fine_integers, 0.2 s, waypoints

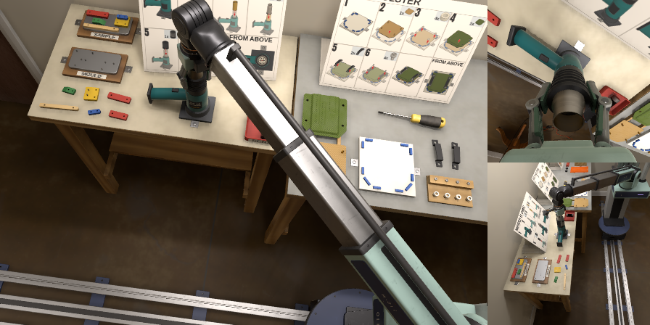R 703 -609 956, 1 0 -100, -82 -57 0, 57. Base. Camera 566 11 1860, -2 -40 -92, -99 -12 7
70335,-60880,95649,27868,-14500,133,5707,0,0,0

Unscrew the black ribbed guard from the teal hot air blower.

70335,-60879,95449,26822,-16344,133,7023,-7,1,1
